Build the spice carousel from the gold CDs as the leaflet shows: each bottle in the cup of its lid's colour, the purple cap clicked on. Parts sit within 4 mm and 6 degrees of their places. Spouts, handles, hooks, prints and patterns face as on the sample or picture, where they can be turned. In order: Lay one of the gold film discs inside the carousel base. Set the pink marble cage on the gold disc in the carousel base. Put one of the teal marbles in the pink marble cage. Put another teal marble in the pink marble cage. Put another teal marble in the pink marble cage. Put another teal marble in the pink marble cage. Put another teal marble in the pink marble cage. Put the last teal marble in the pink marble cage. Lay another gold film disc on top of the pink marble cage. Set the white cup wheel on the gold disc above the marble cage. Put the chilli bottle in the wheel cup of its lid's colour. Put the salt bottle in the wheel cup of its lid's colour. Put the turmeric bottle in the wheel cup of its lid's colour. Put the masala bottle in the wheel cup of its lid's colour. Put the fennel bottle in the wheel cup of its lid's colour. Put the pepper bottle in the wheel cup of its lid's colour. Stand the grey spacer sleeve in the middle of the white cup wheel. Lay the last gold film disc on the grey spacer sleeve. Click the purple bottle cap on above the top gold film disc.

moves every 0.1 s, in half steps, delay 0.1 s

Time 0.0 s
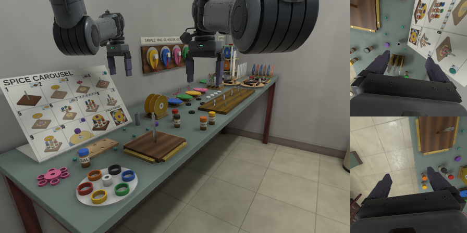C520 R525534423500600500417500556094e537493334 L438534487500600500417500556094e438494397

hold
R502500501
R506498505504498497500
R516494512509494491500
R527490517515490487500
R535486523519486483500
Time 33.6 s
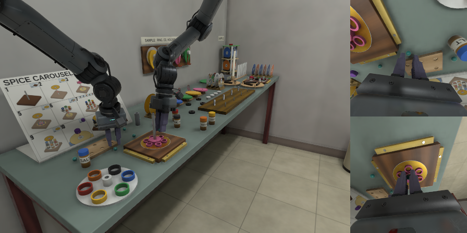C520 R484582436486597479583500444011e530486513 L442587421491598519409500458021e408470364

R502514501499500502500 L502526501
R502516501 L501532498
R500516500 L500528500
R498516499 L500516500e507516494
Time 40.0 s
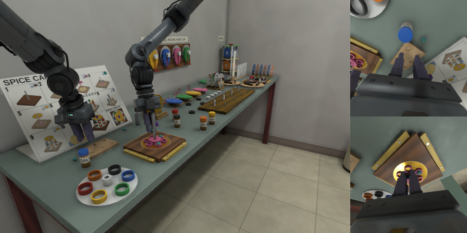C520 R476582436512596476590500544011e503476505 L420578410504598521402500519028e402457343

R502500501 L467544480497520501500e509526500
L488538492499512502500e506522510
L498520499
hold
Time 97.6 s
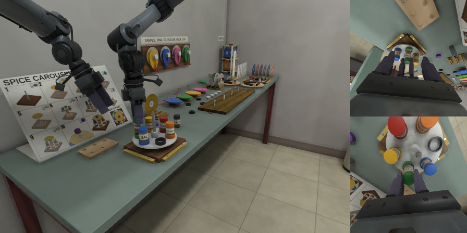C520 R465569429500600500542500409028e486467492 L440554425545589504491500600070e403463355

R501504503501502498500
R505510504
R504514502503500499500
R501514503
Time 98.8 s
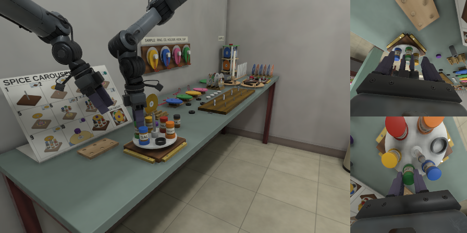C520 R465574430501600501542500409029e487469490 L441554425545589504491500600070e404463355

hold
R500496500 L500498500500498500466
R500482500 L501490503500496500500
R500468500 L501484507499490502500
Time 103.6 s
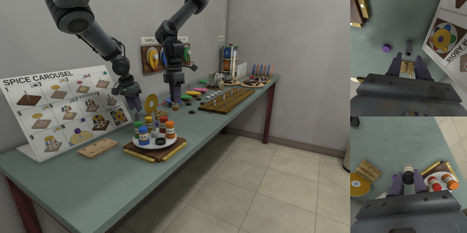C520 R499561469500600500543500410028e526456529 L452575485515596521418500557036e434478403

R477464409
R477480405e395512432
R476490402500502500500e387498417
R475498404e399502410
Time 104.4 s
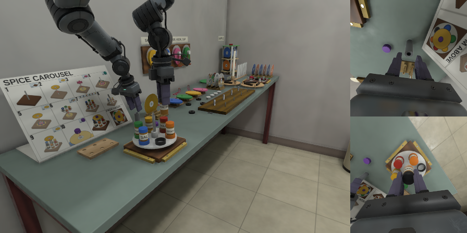C520 R489553429500600500542500409028e485457497 L452575485515596521418500557036e434478403

R488562446
R491562467e510554469
R496548485
R499528497
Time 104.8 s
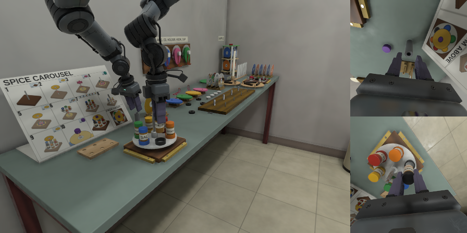C520 R486566416500600500542500409028e483468483 L452575485515597521418500557036e433478403

hold
R499502502
hold
hold
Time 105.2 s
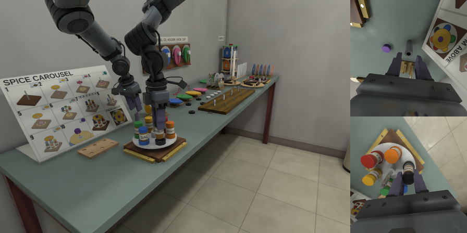C520 R486569415500600500542500409028e484470483 L452575485515596521418500557036e433478403

R502506501 L500512500499500502500
R503512499 L500524500
R503514499 L504528500
R501512498500498500500 L502528501
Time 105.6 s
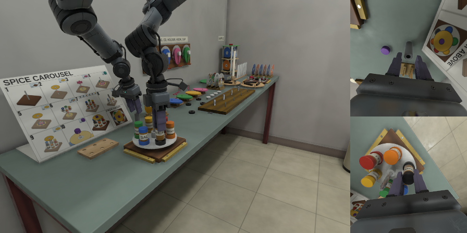C520 R486571415500600500542500409028e484471483 L452579485515597521418500557036e435479403

R500508500 L499526502
L498522499
hold
hold
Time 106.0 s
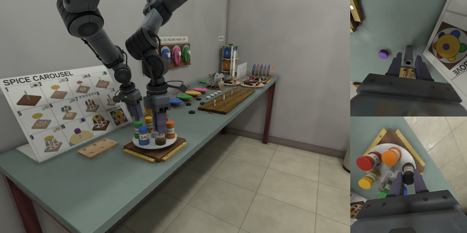C520 R486572415500600500543500410028e484472482 L453584485515597521418500557036e439481405

L499500502
hold
hold
R500508500 L501500498500500500464
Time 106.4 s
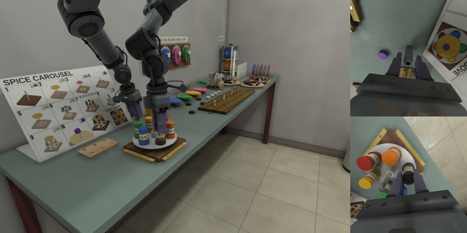C520 R486572415500600500543500410028e484472482 L452584485515597521418500557036e439481405

R500516500500500500512
R500512500
hold
hold
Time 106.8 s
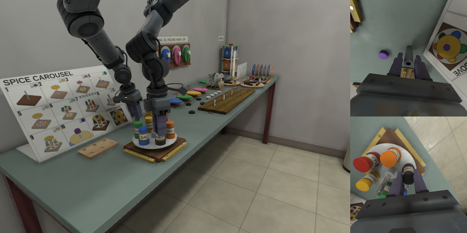C520 R486575415500600500543500410028e485473482 L453584485515597521418500557025e439481405

hold
hold
R500496500
R500484500
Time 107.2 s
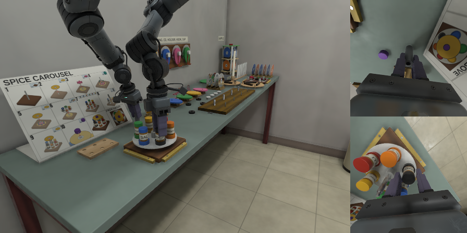C520 R486575415500600500543500410040e485473482 L453584485515597521418500557021e439481405

R500468500
R500450500
R499438506498496504478e488462516
R497426525495492506500e495448542
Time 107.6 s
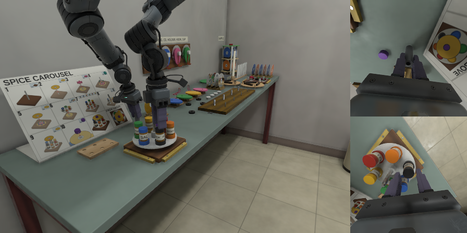C520 R486566415500600500543500410040e484470483 L453584485515597521418500557021e439481405

R495422548494488508500e509440569
R492440574492486512500e536444597
R489464592491486514500e566450618 L499496502
R489484603492486512500 L502482501
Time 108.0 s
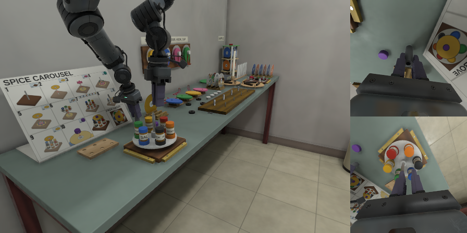C520 R484552428492599494551499414018e486458498 L452584485515597521418500557021e439481405

R488498605493486510500 L504464497
R488506605493488510500 L510450474
R488508605493488510500 L522440449e436492443
R488510605493486510500e618470565 L532440429e438494435
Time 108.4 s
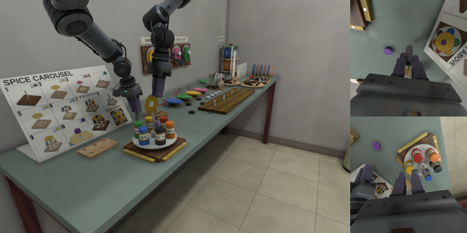C520 R482551451485598487559499420018e509450522 L454575481514597521418499557021e433480401

R488510605492486512500e610472548 L538444421e449498431
R489510606492486512500e605478535 L543448414e458500434
R490510604493486510500e603496525 L544452412e465500439
R488508605495486511500 L542452412
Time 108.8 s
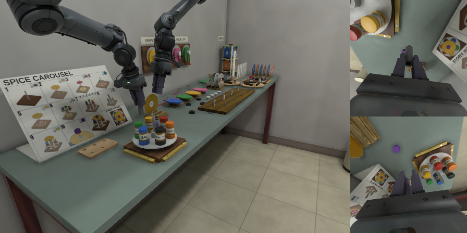C520 R479553474479596480568499426018e533444534 L463563464514597522418499557021e421479386

R488510605494488513500 L542452412
R488508605492488512500 L541454413
R489510603493488510500 L541456413e476482466
R486510604496488509500 L540462415e472466480
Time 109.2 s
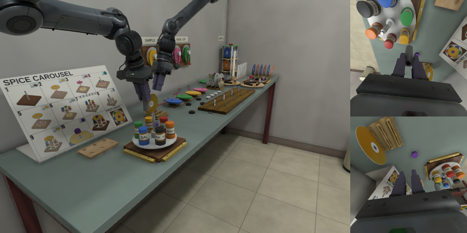C520 R476555498473592472574502433018e549443536 L472552444514597522418499557021e416479374

R488514605497490507500 L538470421e471460491
R488518599494490508500 L528488440e483476494
R490522586493488510500 L518504462e494496490
R494524559496490509500 L509508482
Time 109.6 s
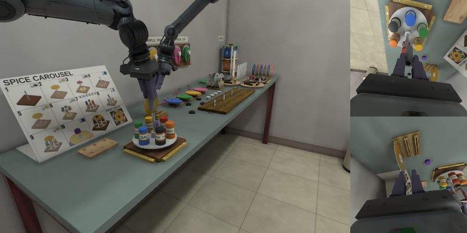C520 R473559520470589466580504440018e550444536 L479547430514597521418499557021e410472371

R496524531497492507500
R498516513
R499504502499498502500
L502500501
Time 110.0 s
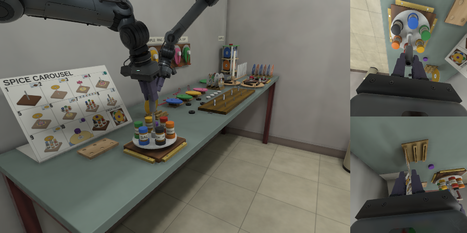C520 R473563527468587462583506444018e546447535 L479548428514597521418500557021e410473370

R500500500
R500502500
R495510496 L500506500
R491520491 L500512500
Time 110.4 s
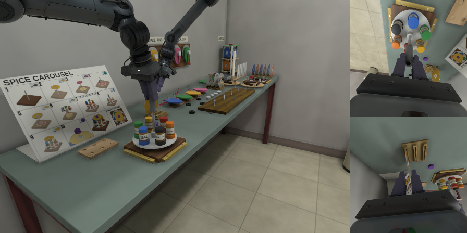C520 R473563527468586462583506444018e546447535 L480548428514597521418500558021e410473370

R490524489 L499516497
R490524489 L499516497
R492522489 L500514500
R493520492 L500512500
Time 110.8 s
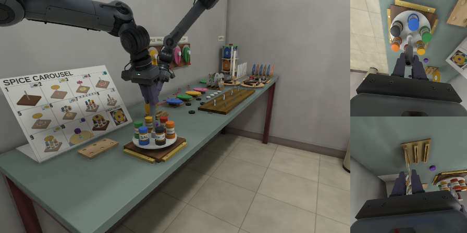C520 R470568524468586461583506444018e543450534 L479551428514597521418500557021e411475369

hold
R499504497
hold
hold
R500500500500502500482 L500512500
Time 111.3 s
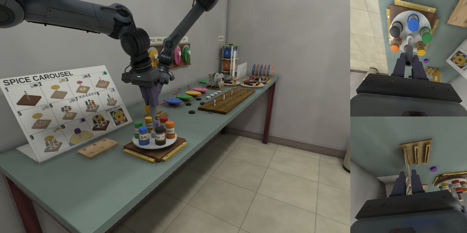C520 R470570523468586462583506444018e542452534 L480553428514597521418500557021e411475368

L500528500
R500500500500500500500 L500542500
L499550502
L500546500
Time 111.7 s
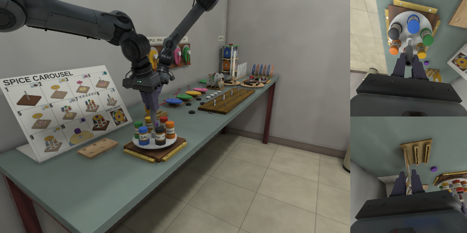C520 R470570523467586462582506444015e542453534 L480558428514597521418500557021e413478366

L500534500
L498524499
L498518499500500500512
L501510498
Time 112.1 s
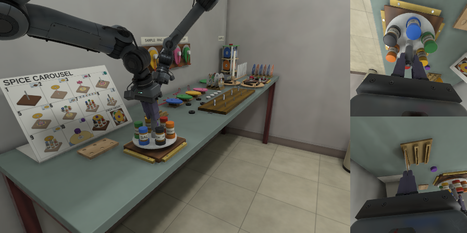C520 R470570523467586462582506444000e542452534 L479566428514597521418500558021e415482364

hold
hold
hold
hold
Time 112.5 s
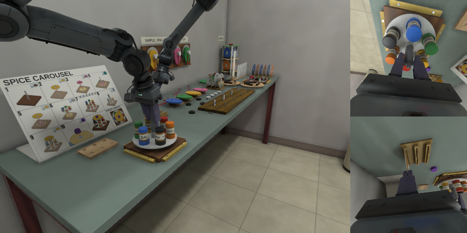C520 R470570523467586462582506444000e542453534 L480568428515597521418500558033e415482364

R500496500 L500498500
R502482501 L498484499
R503468499 L497468496
R503458495498500499500 L494458490501500498500e483476494
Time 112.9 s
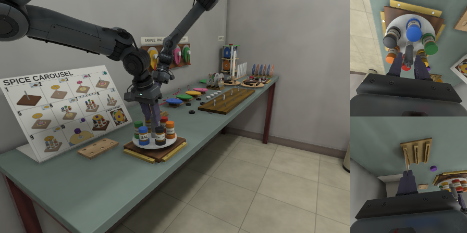C520 R470568523467586462582506444000e543451534 L479566428515597521418500558033e415482364

R502456487495500496500 L485456480504500497537e475470477
R500466467490502489500e494478504 L465464457506500496500
R502478445483506481500e478486500 L450472432508500493500
R501484432476508475500 L442476417511500492500
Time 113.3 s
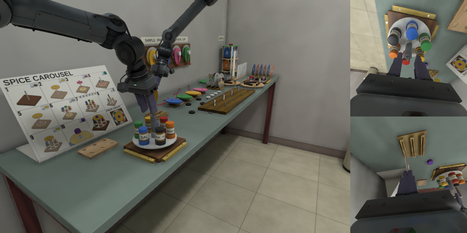C520 R470560520471586459582501443000e545446535 L476557423516596524418500557033e410475356

R505484429473506474500 L441480414510500494500
R505484429473506474500 L444486418511500492500
R505484429474508475500 L447492426513500491500
R505486429474506475500 L458504444512500493500
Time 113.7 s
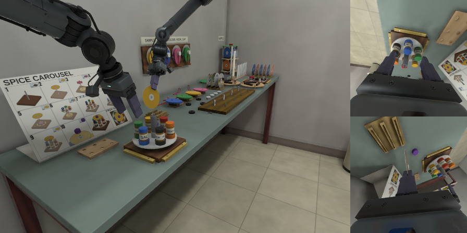C520 R471556505484581444576474441000e538446534 L463553405522593531418500557070e409464322

R507486430475506473500 L475514468510500494500
R503484433475508473500 L490512489
R507486430473508474500
R508488428474506475500
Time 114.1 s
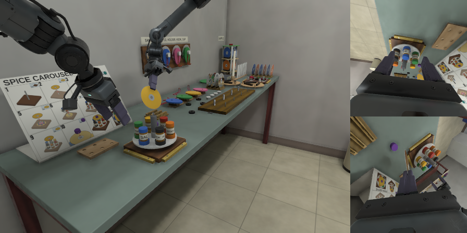C520 R472553489496571430565448444000e533450532 L457554396526589537418500557070e414458308

R508488428474506475500
R506488427474508475500
R507490426474508475500
R509488420474506475500e485532484
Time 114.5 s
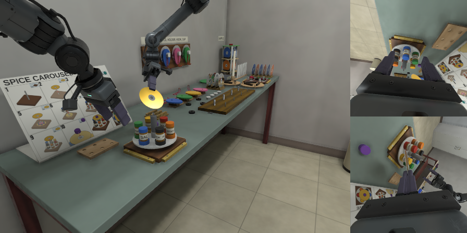C520 R474550473505556417549427453000e528456529 L457554396526589537418500557070e414458308

R511488417474506475500e490534484
R511492417473508474500e493542481
R511498421473508474500e494550475
R510508432474508475500
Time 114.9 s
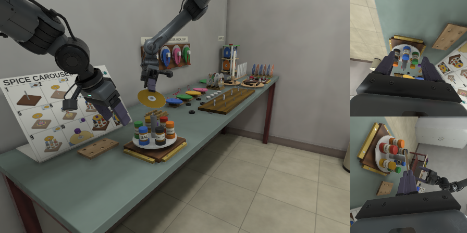C520 R476548455510537408530411467000e526465526 L457554396526589537418500557070e414458308

R508516442474508475500
R506528454476506475500 L500500500
R505536467477506478500
R503534479484506483500
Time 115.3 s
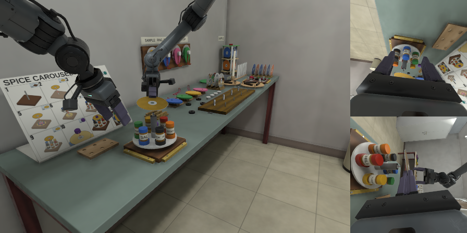C520 R478551441510517402510402484000e524477518 L457554396526589537418500557070e414458308

R504528491490504489500
R500516500
hold
R499500502500500500500
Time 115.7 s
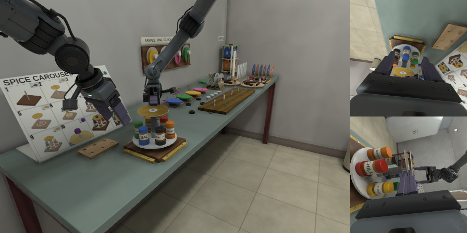C520 R479557439508507401500400493000e520483511 L457554396526589537418500557070e414458308

hold
hold
R501506498
R501514498
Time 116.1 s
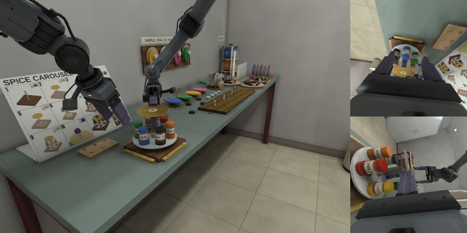C520 R479557439508507401500400493000e520483511 L457554396526589537418500557070e414458308

R501516498498498499500
R500516500496498500500
R498514499
R500514500498500499500
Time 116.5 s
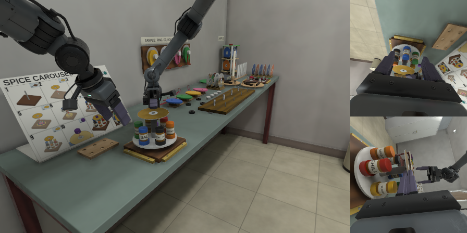C520 R479560439509505401500400495000e517485508 L457554396526589537418500557070e414458308

R502508501
hold
hold
hold
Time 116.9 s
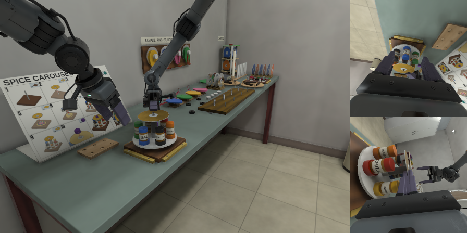C520 R479562439509504401500400496000e516486506 L457554396526589537418500557070e414458308

R500500500500500500510
R500500500500500500509
hold
hold
R499500502
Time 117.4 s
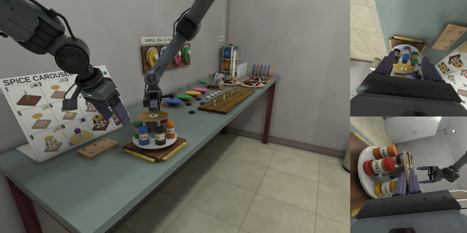C520 R479562439509504401500400496008e516486506 L457554396526589537418500557070e414458308

R498500514
R497502530
R496504536505498503500
R497506534513496506500
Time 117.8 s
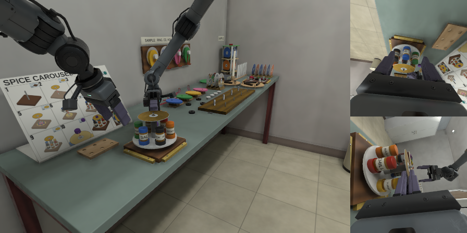C520 R479563443509505401500400495008e515485506 L457554396526589537418500557070e414458308

R496512531520494509500
R499518530528490511535
R497518530532490513500
R495518529532490513500
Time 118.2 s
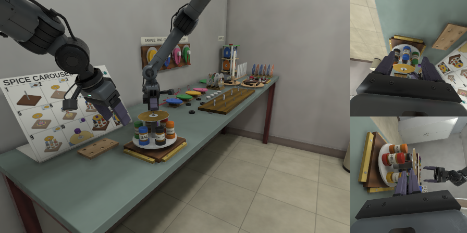C520 R478566450514523404509403478008e514480510 L457554396526589537418500557070e414458308

R498518528532488513500
R498518528533488514500
R496518527533490514500
R498518528532490513500
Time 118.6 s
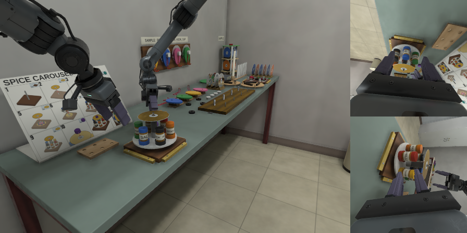C520 R477570456518547414521413456038e513473515 L457554396526589537418500557070e414458308

R498518528532488513500
R495518529532488513500
R495518529532490513500e494470513
R498518528534490512500
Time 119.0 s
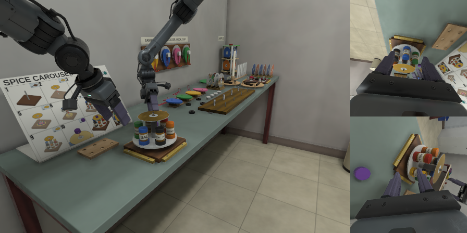C520 R476574462519568429534428439043e513467518 L457554396526589537418500557070e414458308

R498518528532490511500
R496518527532490513500
R496518527532490513500
R498518528532488513500
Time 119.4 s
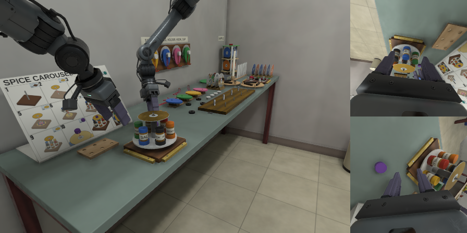C520 R475578469516585450545449427043e512462520 L457554396526589537418500557070e414458308

R498520528533488514500
R496518527533490514500
R498518528532490513500e504508500
R498518528532490513500e512518499
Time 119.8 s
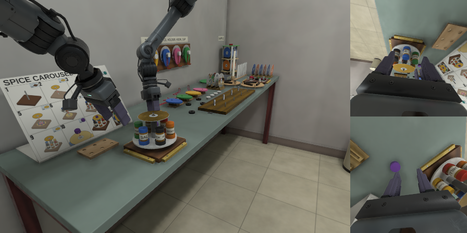C520 R475582475510596474556473421043e511460520 L457554396526589537418500557070e414458308

R500518529530490512500e510520498
R495514524528490511500e500510496
R498512519521492508500
R499508511513496506500
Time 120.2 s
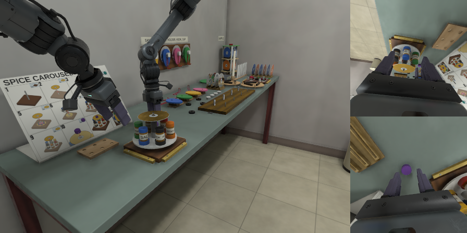C520 R474585480502600495563495422043e512463520 L457554396526589537418500557070e414458308

R501504507507498503500
hold
R498500499
hold
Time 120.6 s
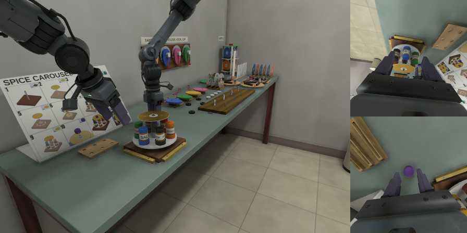C520 R474586482500600500564500423043e512463519 L457554396526589537418500557070e414458308

hold
hold
R500514500
R500528500
R501532498
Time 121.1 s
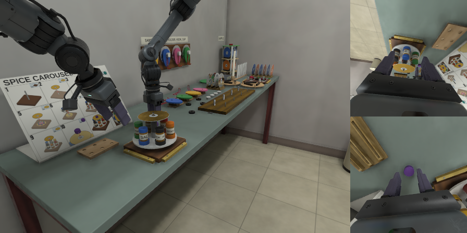C520 R474588482500600500564500423043e511464519 L457554396526589537418500557070e414458308

R501528498
R500516500
R500506500
hold
